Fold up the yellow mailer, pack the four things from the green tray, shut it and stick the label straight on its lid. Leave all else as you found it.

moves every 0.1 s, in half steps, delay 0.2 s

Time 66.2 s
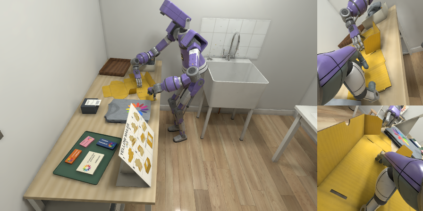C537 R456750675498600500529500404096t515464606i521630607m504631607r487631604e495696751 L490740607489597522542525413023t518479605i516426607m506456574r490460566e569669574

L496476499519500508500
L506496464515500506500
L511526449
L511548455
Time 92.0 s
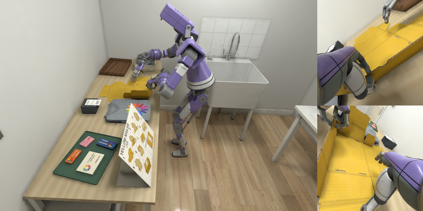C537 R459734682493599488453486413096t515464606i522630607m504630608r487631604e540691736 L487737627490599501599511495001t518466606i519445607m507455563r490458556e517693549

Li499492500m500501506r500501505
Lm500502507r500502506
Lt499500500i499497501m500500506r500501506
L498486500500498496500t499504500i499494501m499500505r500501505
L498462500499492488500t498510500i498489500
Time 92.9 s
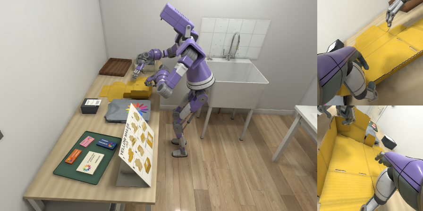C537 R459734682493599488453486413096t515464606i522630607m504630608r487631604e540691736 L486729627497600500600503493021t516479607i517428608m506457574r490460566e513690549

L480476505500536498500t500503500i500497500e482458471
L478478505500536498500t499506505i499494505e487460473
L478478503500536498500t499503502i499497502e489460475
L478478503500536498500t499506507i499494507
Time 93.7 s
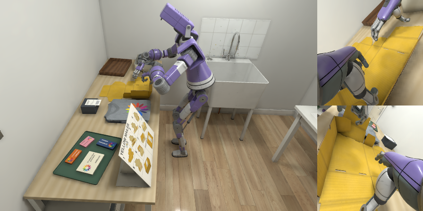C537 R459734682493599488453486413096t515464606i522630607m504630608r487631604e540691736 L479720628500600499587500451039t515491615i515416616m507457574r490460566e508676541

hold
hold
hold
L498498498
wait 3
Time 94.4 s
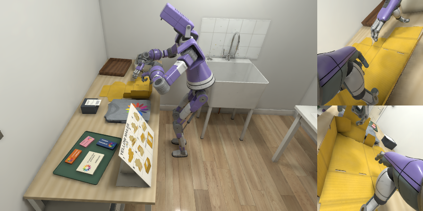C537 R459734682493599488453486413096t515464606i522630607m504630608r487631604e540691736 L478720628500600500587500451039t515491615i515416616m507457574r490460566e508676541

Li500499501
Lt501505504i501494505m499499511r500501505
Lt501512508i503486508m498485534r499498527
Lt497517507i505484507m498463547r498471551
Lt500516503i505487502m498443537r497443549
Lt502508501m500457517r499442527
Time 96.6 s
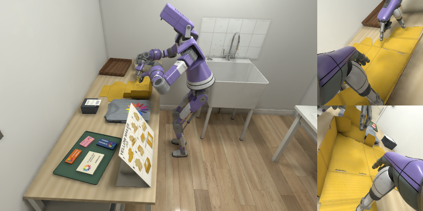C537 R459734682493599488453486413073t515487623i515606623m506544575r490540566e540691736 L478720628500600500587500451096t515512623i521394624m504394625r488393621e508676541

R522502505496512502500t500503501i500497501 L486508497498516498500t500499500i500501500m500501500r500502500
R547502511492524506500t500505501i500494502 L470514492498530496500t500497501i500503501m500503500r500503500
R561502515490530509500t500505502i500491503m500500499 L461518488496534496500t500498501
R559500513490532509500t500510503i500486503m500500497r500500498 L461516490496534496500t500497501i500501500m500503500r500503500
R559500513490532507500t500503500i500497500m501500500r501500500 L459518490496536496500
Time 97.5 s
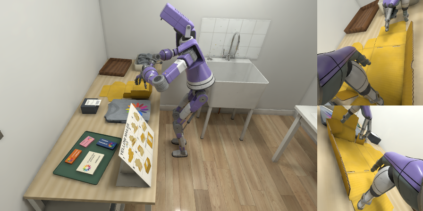C537 R478734686479596482428472437056t515499626i515595626m506544573r490540565e570687744 L466727625504600494560493420091t515507624i521402627m504399625r488399621e505669538

R526510455494528508500t500502499 L488582499t500494501i500501500m500503500e499524516
R517512439494528508500t500505501i500495501 L498580498t500506499i500497499m500499501
R511510437496526508500t500514501i500486501m500500497r500500497 L500562498i500495498m500499500
R506506456498516506500t500501500i500501500m499500500r500499500 L500546500
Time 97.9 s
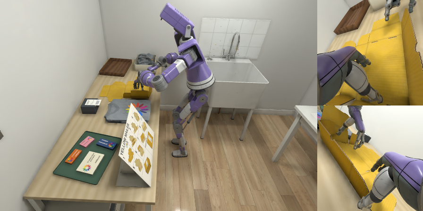C537 R483736678469594482418465454055t515498625i515594625m506544574r490540566e585698729 L463741624505600493553491416084t515502626i521404627m504401625r488399621e504672542

Rm500500501r500500501 L500536500
R498500500500500500500 L502528498i500495498
Li501493498m500497502
Li501492497
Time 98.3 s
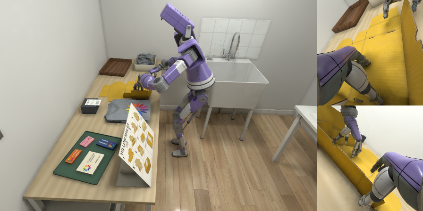C537 R484737673466593484416462460053t515500625i515594626m506544574r490540566e589703718 L462745625502600495553495416089t515507625i521403627m504403624r488399621e505675543

L504524494494500494500i501491496
R496500500 Li501491496m499495503
Li501492496
Li501491495m499493503
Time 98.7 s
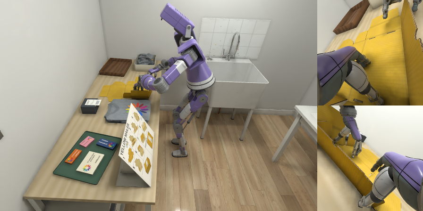C537 R484737673466593484416462460054t515500625i515595625m506544575r490540566e589703718 L462746625501600497553497415091t515507625i521400626m505403624r488399621e506675542

Li500493496m499492502
R496500500 Li499503500m499491502
R494498500 Li499506503m499490502
L504524496i500507503m499490502
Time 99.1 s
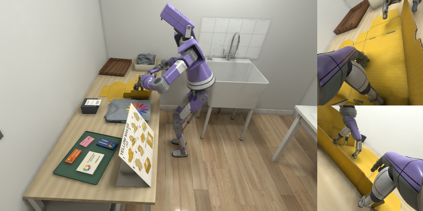C537 R484737673466593484416462460054t515500625i515595625m506544575r490540566e589704718 L462745625501600497553497415094t515507625i521393622m504403625r488399621e506675542

Lm499489502
Li500502500m498488502
hold
R484502503500498500500 L504524496m498486501
R456502508500494500500 L504520496
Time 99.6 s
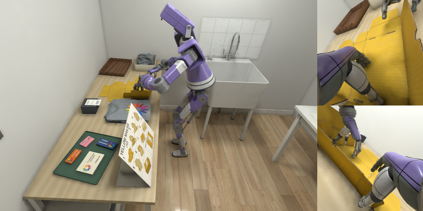C537 R484736672466593484416462460054t515500625i515595625m506544575r490540566e589704718 L462745625500600497553497415090t515507625i521400625m504403625r488399621e506675542

R433502512500492500500 L502518496m499485500
R422500506500490500500
R425500490500488498500 Lm499485499
R434500470500486500500
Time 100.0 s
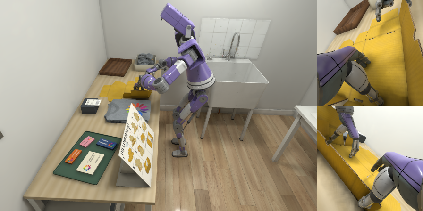C537 R475737674466593482418462457055t515499624i515595625m506544575r490540566e576705723 L462745625501600497553497415092t515507625i521400625m504399626r488399621e506675542

R449500451500486500500 Lm500495500
R465500438500486500500e448518467 Lm500497500
R484500431500486500500t500504500 Lm500499501
R504500428498486500500 Lm500500501
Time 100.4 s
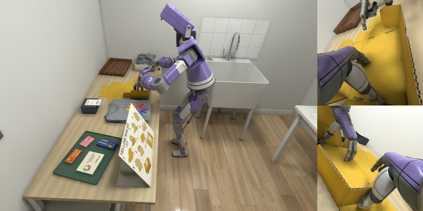C537 R463737666469593480423463449057t515497624i515595625m506544575r490540566e561707720 L462745624501600496553496415096t515507625i521400625m503392625r488399621e506675542

R513500439498490500500 Lm500501501
R508500468 Lm500502501
R501502490t501502501 Lm501504501
R498502502500500500500 Lm501505502
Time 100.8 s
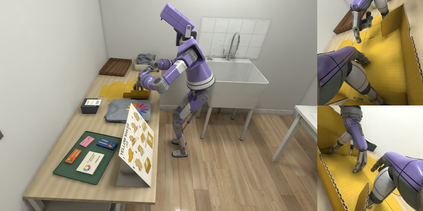C537 R463736653471593477427462443054t514500624i515595625m506544575r490540566e558710715 L462745625501600496553496415095t515507625i521400625m503393625r488399621e506675542

Rt502501501 Lm501506502
R501490510502494500500t501504499i500495499 Lm501507502
R504464528502480496500t501507494i500490491 Lm501508502
R500448544506468494500t500510487i500488486 Lm501509502
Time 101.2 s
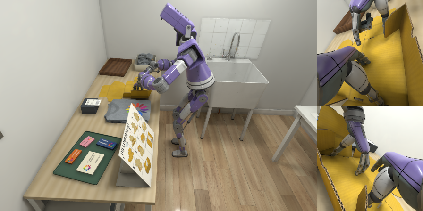C537 R464736653471593477427462442053t514501625i515594625m506544575r490540566e558709716 L462745625501600496553496415095t515507625i521400625m503394624r488399621e506675542

R487450553508464492500t501510483i501489484 Lm501510502
R473464550510464491500t501509487i501491490 Lm501511503
R459470550512464491500t501505493i501496495
R451482549513466489500t500504498i500497499 Lm502512503
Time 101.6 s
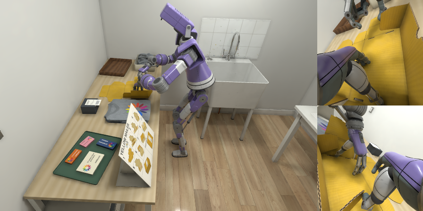C537 R463727662480595476440468426032t516514610i516578610m506544575r490540566e546697731 L462745625501600496553496415094t515507625i521400625m503395624r488399621e506675542

R445494549514468491500t500501500i500497500m500500499r500500499 Lm502513502
R440512543512468493500t500504500i501494499m500500498r500500498
R438532539510470495500t500501500i500499500m499500500r500500499 Lm502514502
R434546538510470495500i500502501m500500501r500500501 Lm502514502
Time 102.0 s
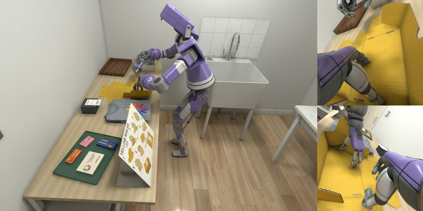C537 R453725672491598481458479412025t516518607i516573607m506544574r490540566e530690731 L462745625501600496553496415094t515507625i521400625m504396625r488399621e506675542

R432554538510470497500i499503501m500500501r500500501 Lm502515502
R442562533510476497500i500502500 Lm502516502
R459580526508484500500
R477584515506492500500 Lm501517502
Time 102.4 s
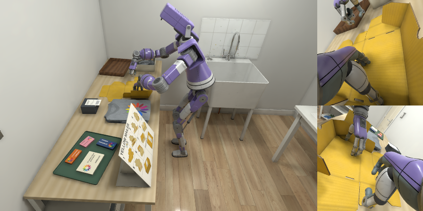C537 R440734680497599485478485404024t516519607i516574608m506544574r490540566e513685720 L461745625501600496553496416094t515507625i521400625m504396625r488399621e506675542

R490570505
R498546494 Lm501517501
R501524488 Lm501517501
R499508484 L510518491m501517501
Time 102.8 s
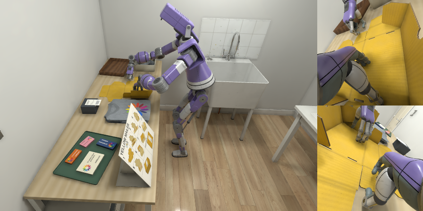C537 R436749682499599487483487402025t516519607i517575607m506544574r490540566e507684711 L461745625501600497553497415093t515507625i521400625m504397625r488399621e506675542

R499502480
R499502482500500500500t501500500
hold
Lm501505502
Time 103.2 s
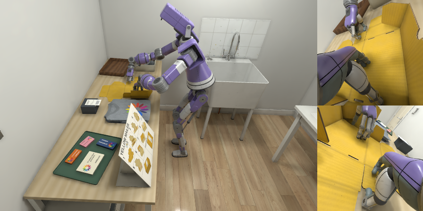C537 R436750679498599488483488402026t516518607i517575607m506544574r490540566e507685710 L462745625501600496553496415088t515507625i521400625m505407625r488399621e506675542

Lm501502502
Rt501502499 Lm500500502
R500500496496498500500 Lm500497502
R498492496490496501500 Lm500495502
R498484496482496503500 Lm500493502
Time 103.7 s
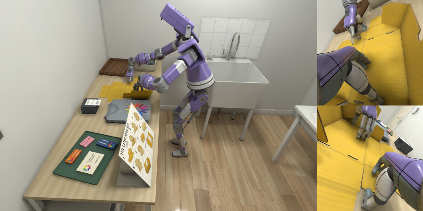C537 R436750679498599488483488402026t516518607i517575607m506544574r490540566e507685710 L462745625502600496553496415087t515507625i521400625m505411625r488399621e505675542

R498476496474498503500t502503499 Lm500492502
R500474496468500504500 Lm500490502
R500470494466500504500 Lm500488502
R499466488474500503500 Lm500487502
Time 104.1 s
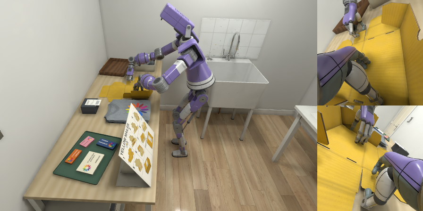C537 R436746678496597475486474404026t517518607i517575607m506544574r490540566e506684709 L462745625502600496553495415087t515507625i521400625m505409625r488399621e506675542

R499458474 Lm499485501
R498458462506500498500t501503499 Lm499483501
R499464450520500495500 Lm499481500
R501474442526500495500 Lm499480500
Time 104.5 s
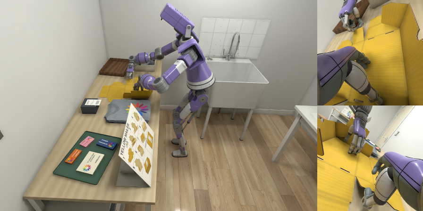C537 R436738675494592462487462409025t518519606i517575607m506544574r490540566e508685712 L462745625502600496553495416088t515507625i521400625m504408625r488399621e506675542

R501484438530500494500 Lm499479500
R501496438526500497500 Lm499478499
R499506438520500497500t500500501 Lm499477499
R499518442512500497500t500499501 Lm499476498
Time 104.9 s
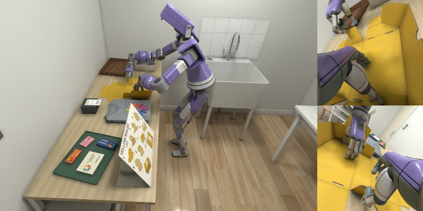C537 R436732665498598481486481403023t518522605i517575607m506544574r490540566e508686711 L463745624502600496553496416089t515507625i521400625m504406625r488399621e506675542

R499534444
R499546448t499498501 Lm499481498
R499556452t499498501 Lm499486498
R497536476 Lm499492499
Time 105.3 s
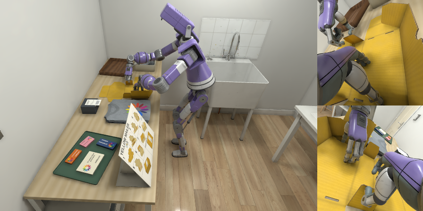C537 R437737653499599488486488402023t517521606i517575607m506544574r490540566e506687703 L462745624501600496553496415095t515507625i521400625m504393625r488399621e506675542

R491484521t499498501
R489442563e501478552 Lm499498501
R495434584 Lm499500501
R507452590t500501500 Lm499502502
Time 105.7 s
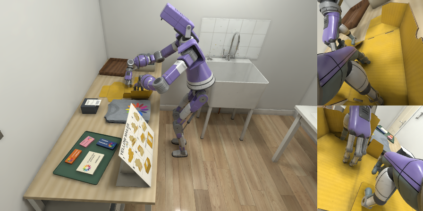C537 R436738652498599488486488402026t516519607i517575607m506544574r490540566e506686705 L462745624501600496553496415096t515507625i521400625m504387624r488399621e506675542

R515464595498498500500 Lm499504502
R525486595500496500500 Lm499506502
R535506594500496498500 Lm500507502
R543522592498498498500 Lm500509502
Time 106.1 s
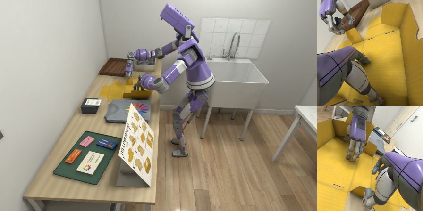C537 R438729670498599488487487402025t516519607i517575607m506544574r490540566e510684718 L462745625501600497553496415096t515507625i521400625m503389625r488399621e506675542

R549532591 Lm500511502
R549536589498498500500 Lm500513502
R551538589 Lm501514502
R550546577 Lm501515502
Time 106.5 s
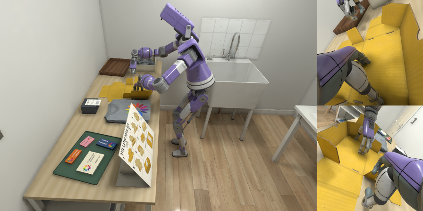C537 R447733689498599487488487402025t516519607i517575607m506544574r490540566e521686728 L462745625501600497553496415096t515507625i521400625m503391624r488399621e506675542

R551560557 Lm501516502
R542564532 Lm501518502
R525556511 Lm501519502
R508540496 Lm501519502
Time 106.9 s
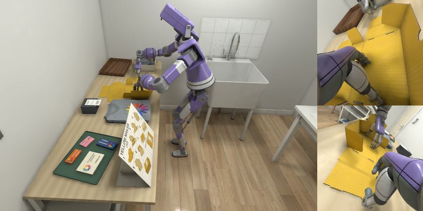C537 R458743704498599486489486402025t516519607i517575607m506544574r490540566e530688733 L462745626501600497553496415096t515507625i521400625m503393624r488399621e506675542

R499520488 Lm501519502
R499506486 Lm501519502
R501502484t501500500
R501502486 Lm501517501
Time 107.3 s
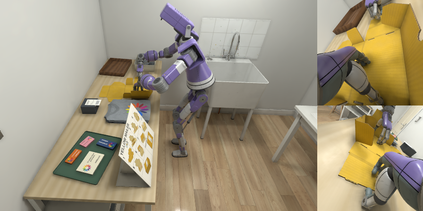C537 R459750703498599486489486402025t516519607i517575607m506544574r490540566e530690731 L462745626501600496553496415093t515507625i521400625m504398625r488399621e506675542

hold
Rt501501499 Lm500506501
hold
Lm500501502
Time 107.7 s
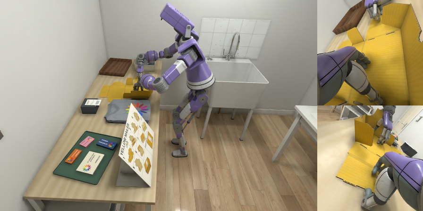C537 R460750702498599487489487402026t517519607i517575607m506544574r490540566e530690731 L462745625502600496553496415087t515507625i521400625m504409624r488399621e506675542

R500500494 Lm500499503
R500492494e500494506 Lm500497503
R500484494t501502499e503492510 Lm500497502
R498478494 Lm500494502
R500476492496500500500 Lm500492502
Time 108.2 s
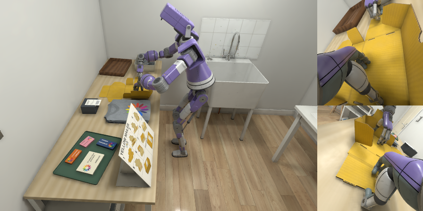C537 R460748702498599487489487402026t517518607i517575607m506544574r490540566e531689732 L462745625502600496553496415088t515507625i521400625m504409625r488399621e506675542

R499470488490500501500 Lm500491502
R499462484484500501500 Lm500489502
R499456476474500501500t501503499 Lm499487501
R500454466470500502500 Lm499486501
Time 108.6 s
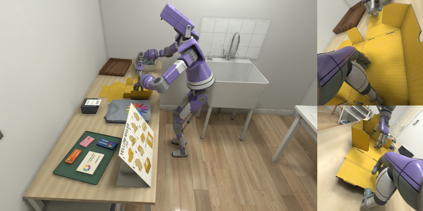C537 R460742700498598481489481402026t517518606i517575607m506544574r490540566e531688734 L462745625502600496553496415088t515507625i521400625m505408625r488399621e506675542

R500458458472500502500 Lm499484501
R500468470476500501500t501503499 Lm499483500
R500486508478500501500 Lm499482500
R498508542484500501500t500501500 Lm499481500
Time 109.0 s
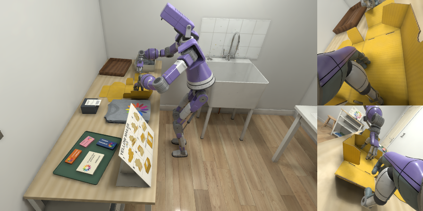C537 R460733694496593464489463408024t517520606i517575607m506544574r490540566e533689733 L462745625502600496553496415089t515507625i521400625m504406625r488399621e506675542

R497534556t499499501 Lm499480499
R496546542500500500500t499498501 Lm498480499
R497530520 Lm499482499
Lm499484499
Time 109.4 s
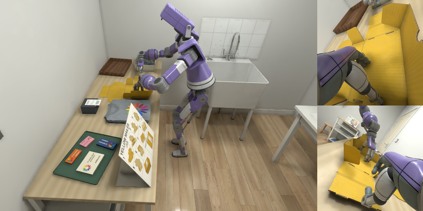C537 R460738702495590457490457410024t517520606i517575607m506544574r490540566e530689732 L462745624501600496553496415092t515507625i521400625m504400625r488399621e506675542

R498502502 Lm499488499
Lm499492499
Lm499494500
Lm499496500
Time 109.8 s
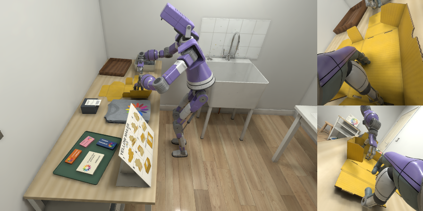C537 R460739703495591458490458410025t517520606i517575607m506544574r490540566e530689732 L462745624501600496553496415096t515507625i521400625m504393625r488399621e506675542

Lm499497500
R498502502 Lm499498501
R498504502 Lm499499501
Lm499500501
R498502500 Lm500501501
Lm500502502
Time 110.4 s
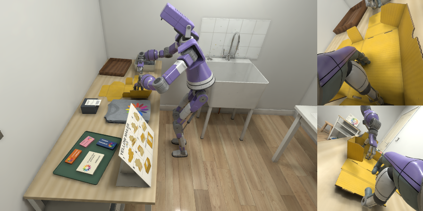C537 R460739703495591458490458410025t517520606i517575607m506544574r490540566e530689732 L462745625501600496553496415095t515507625i521400625m503394625r488399621e506675542

R498504500502500500500 Lm500503502
R492532506512500499500 Lm500504502
R489562511522502497500 Lm500505502
R488548497510502497500 Lm500506502
R495514478492500500500 Lm500507502
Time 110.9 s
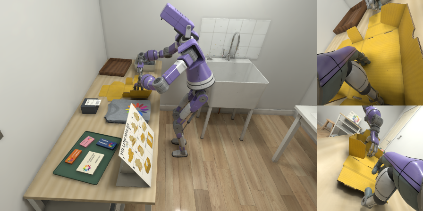C537 R459745705496594465489465407025t517520606i517575607m506544574r490540566e528689730 L462745625501600496553496415095t515507625i521400625m503395625r488399621e506675542

R499482476478500503500 Lm500507502
R501470480472500504500t500502500i500498500 Lm500508502
R501466482474500503500t501507500i501492500 Lm501509502
R501466480484500503500t500505500i500495500
